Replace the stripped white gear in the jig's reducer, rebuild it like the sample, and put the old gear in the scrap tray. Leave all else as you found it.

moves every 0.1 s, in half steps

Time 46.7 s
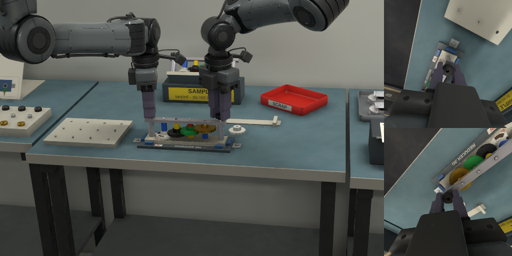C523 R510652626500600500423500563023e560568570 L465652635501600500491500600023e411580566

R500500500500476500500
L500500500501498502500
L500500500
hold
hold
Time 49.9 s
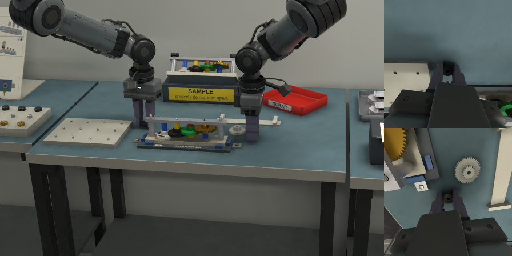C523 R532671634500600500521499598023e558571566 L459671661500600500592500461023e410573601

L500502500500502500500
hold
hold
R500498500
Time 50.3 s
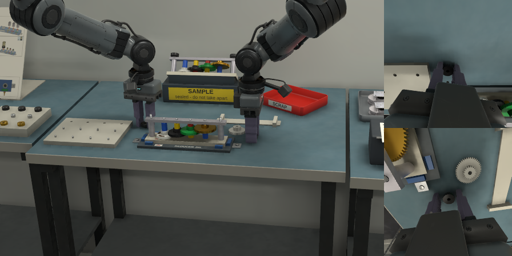C523 R531671634500600500521500598036e558571566 L459671661500600500592500460023e411573601

hold
hold
hold
hold
R500488500 L495490496500516500500
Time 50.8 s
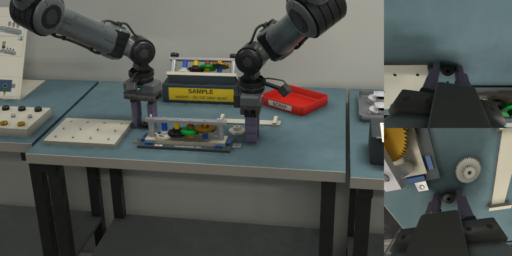C523 R531671634500600500521500598036e558571566 L459671661500600500592500461036e410573601

R500474500 L492476491500534500500
R497456499 L486456485500560500500
R495440499498500501500 L480442479500584500500e454498502
R481432500 L476434477500594500500
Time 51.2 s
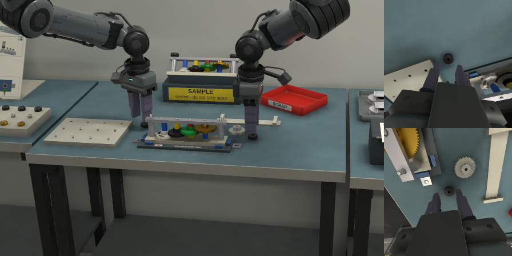C523 R531663633500600500521500598036e559571564 L457664659500600500573500431036e403574600

R461434498 L475436475500598500500
R439448495 L475448475498598501500
R417464495 L476462477498590501500
R405482495 L482478483498570501500
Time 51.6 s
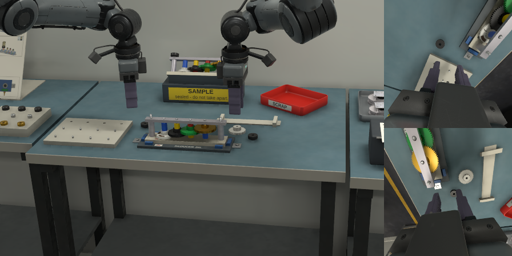C523 R518650633500600500521500598036e551574564 L451650653500600501501501400036e395572602

R403496494 L487494487498546501500
R404504493 L494500494498522501500
R407512494 L499500498500506500500
R420524495
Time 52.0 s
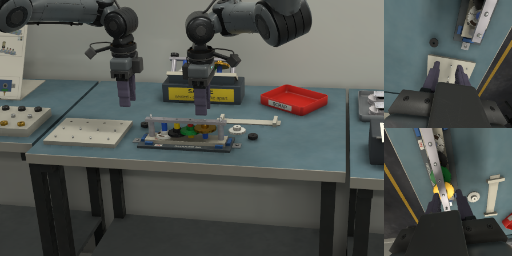C523 R497650631500600500521500598036e540575567 L450649651500600500479500402036e392571603

R439534495
R463530497
R483520499501500502464 L501500502
R495510499
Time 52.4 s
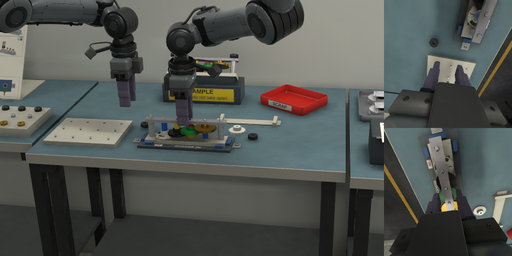C523 R488656631500600500521500598036e538575570 L450649651500600500479500402036e392571603

hold
hold
hold
hold
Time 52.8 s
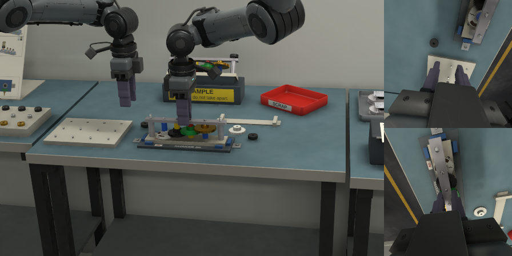C523 R488657631499600500521500598018e538575570 L450649651500600500479500402036e392571603

hold
hold
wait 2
R500486500
R500470500
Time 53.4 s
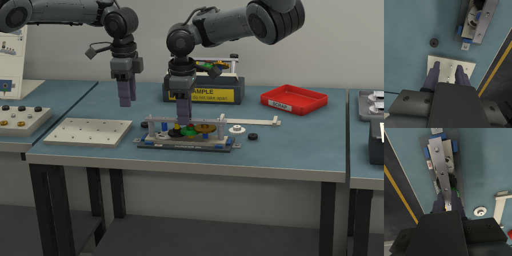C523 R488656631499600500521500598017e538575570 L450649651500600500479500402036e392571603

R500466500
R503470501
R512482512
R525494522 L502500499500500500497
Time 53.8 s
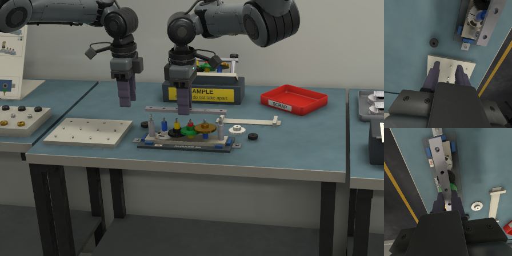C523 R489650631499600500521500598017e536575568 L450649651500600500479500402036e392571603

R551498537 L513500494
R570500549 L529500487
R578508558 L556500477
R581516560 L576500467
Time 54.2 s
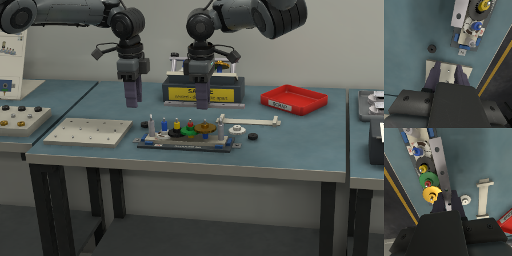C523 R502650641499600500521501598017e541572575 L456649648500600500479500402033e396572603

R581526560 L590500459
R580538559 L593500457
R578548558 L595500456
R576552559 L595500456
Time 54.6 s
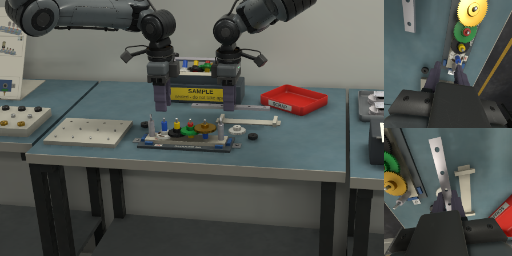C523 R520659655499600499521501598017e547565586 L476650639500600500479500402033e409573601

R561548547 L594504459
R544540534 L591512461
R522530517 L576528463
R506518506501500497500 L558540472
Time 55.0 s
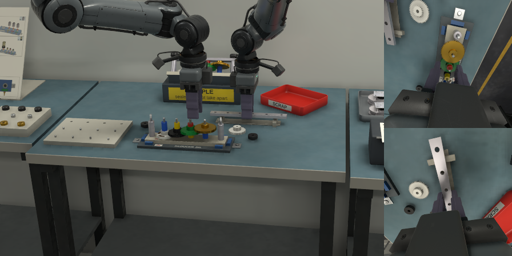C523 R531667662499600500521500598017e542558596 L496653630499600500479500402033e423572601

L529538487
R497502499 L511526495
L502512499
hold
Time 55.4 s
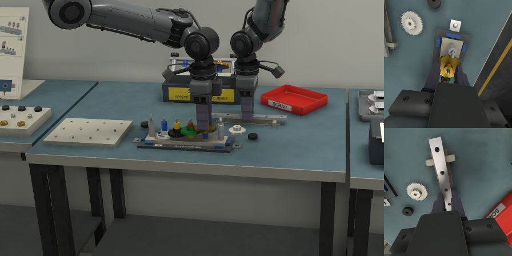C523 R530668662500600500521500598017e541558597 L500659628500600500479500402033e427570603

hold
R500502500500500500519 L498502501500500500467
hold
L500500500
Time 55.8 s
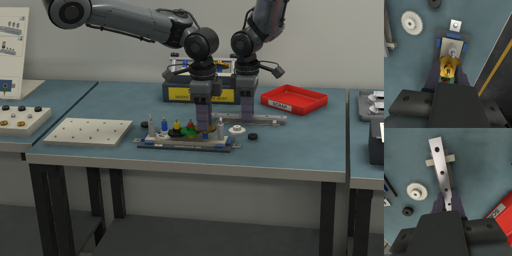C523 R530668662500600500521500598017e541558597 L500659628500600500479500402033e427570603

hold
hold
hold
R500498500
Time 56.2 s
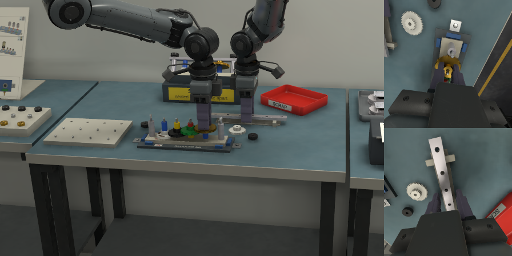C523 R530669662500600500521500598036e541558597 L500659628500600500479500402019e427570603

hold
hold
hold
L500486500
L500472500
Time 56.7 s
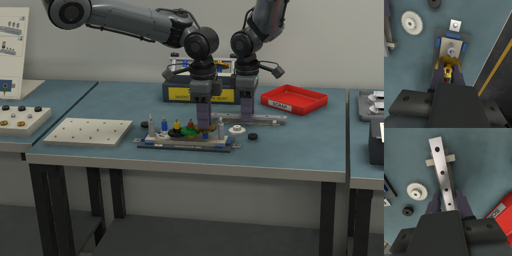C523 R530669662500600500521500598036e542558597 L500658628500600500479500402019e426570602

L500460500
L498454501
L496466509
L491484520
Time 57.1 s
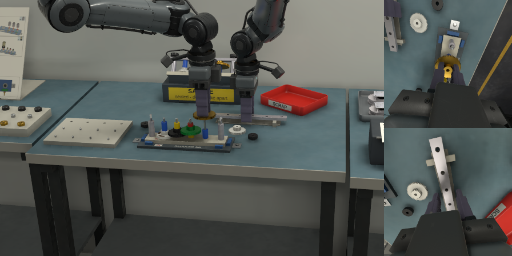C523 R530669662500600500521500598036e542558597 L500650629500600500479500402019e426571600

L477496542
R500498500 L463500562
R498488501 L454506578
R493474497500500500497 L452514586
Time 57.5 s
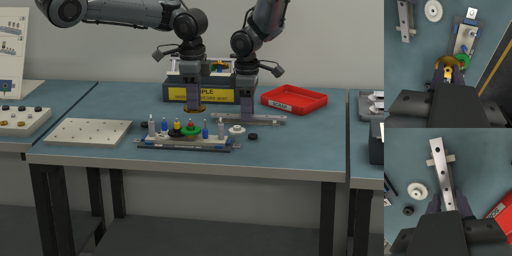C523 R530667662500600500521500598036e543559596 L493650641500600500479500402019e423569606

R482456485 L451528589
R466440471 L452542586
R450438456 L454552582
R437448447 L455554577
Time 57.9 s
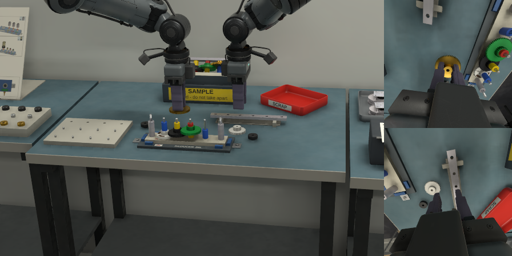C523 R523656656500600501521499598033e549564586 L482659660500600500479500402019e422563617

R430468442 L465552561
R429486441 L477548542
R429496441 L491534520
R430500442 L498520504
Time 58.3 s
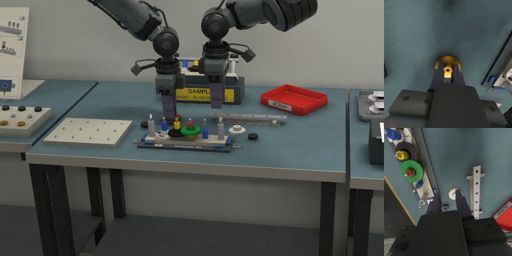C523 R508651644500600500521500598033e545571576 L476669670500600500479500402019e433556622

R430502442 L500510500
R431502444
R445508456
R462518469 L502500499
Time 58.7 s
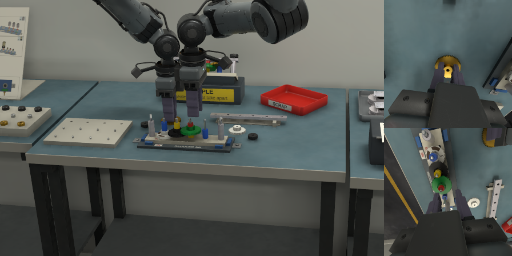C523 R494652632500600500521500598033e540574569 L476670670500600500479500402019e435555622

R480532482
R493542493
R500536500
R501524502
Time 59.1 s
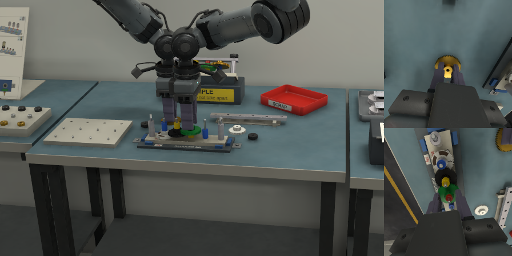C523 R491659630500600500521500598033e541574570 L476670670500600500479500402019e435555622

R501512502
hold
hold
R499500498500500500467 L500500500500500500515
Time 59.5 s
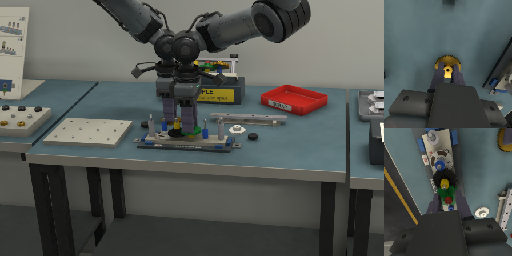C523 R491661630500600500521500598033e541574571 L476670670500600500479500402019e435555622

hold
R500500500
hold
hold
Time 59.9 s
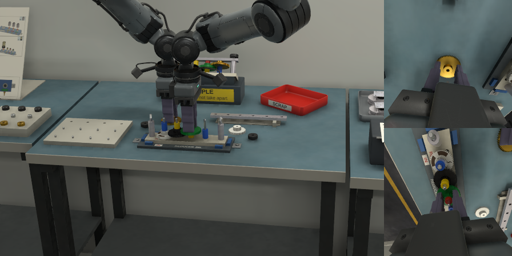C523 R491661630500600500521500598019e541574571 L476670670500600500479500402034e435555622

hold
hold
hold
R500486500
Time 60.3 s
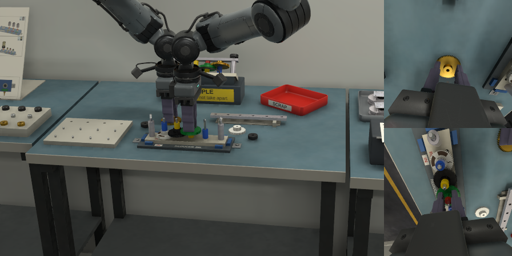C523 R491661630500600500521500598018e541574571 L476670670500600500479500402034e435555622

R500468500
R500448500
R500438500 L500498500
R505452497e468512475 L500488500
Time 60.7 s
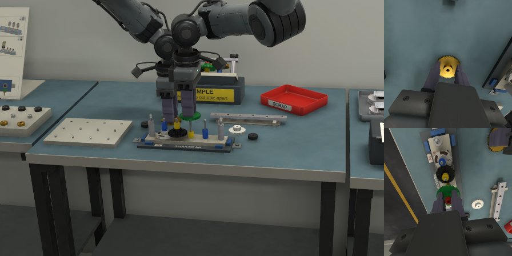C523 R491649630500600501521500598018e538575567 L477669670500600500479500402034e435555622

R516470495e473510472 L500474496
R535488488e489510460 L503456477
R554496481e501512448 L506444456
R576502470e507514435 L510440433497500499500
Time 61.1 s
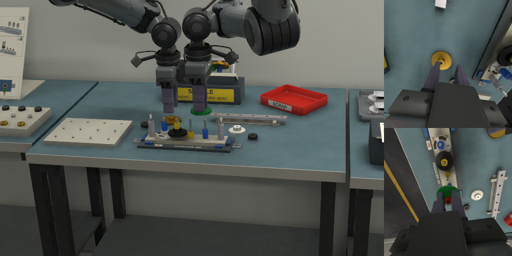C523 R500647627500600500521500598018e535578559 L477659663500600501479500402034e421561619

R590502466e507512428 L513442414
R597504464e509506427 L515458406500500500500
R599506466e512502432 L514480405
R591516468e533496450 L515494409
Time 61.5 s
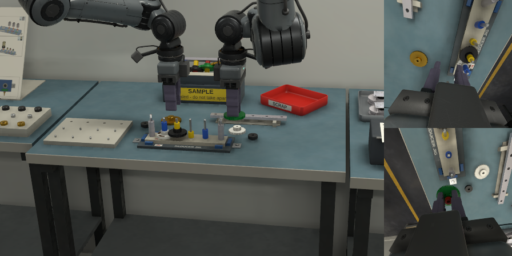C523 R521648619500600500521500598018e537579543 L480651643500600501479501402034e413569609

R579524473e555492467 L514500419
R557528482e558490481 L511514442
R533530489 L507526465
R514532496 L501540486
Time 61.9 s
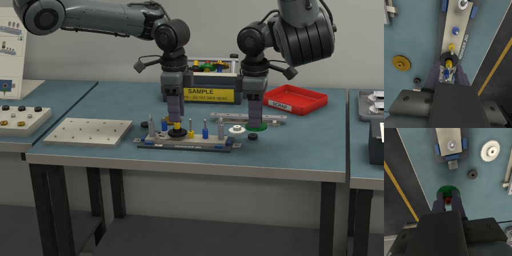C523 R532654615500600500521500598018e548577538 L482655632500600500479500402034e411573602

R504530500 L500548496
R500530500 L500540500
R498530501 L499526503
R498530501
